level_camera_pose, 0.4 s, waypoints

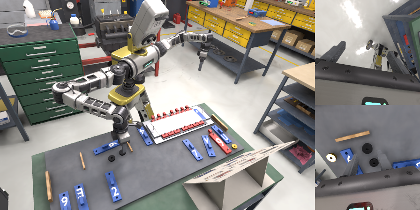R -122 789 627, 0 100 0, 47 0 -88, 48. L 373 675 1319, 0 100 0, -32 0 -95, 110. Base. Camera 860, 4 63 77, 100 -7 0
R470697407500600500547500412048 L593669580500600500468500405110 B500500500

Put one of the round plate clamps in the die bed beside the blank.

R469709407500600500546500411048
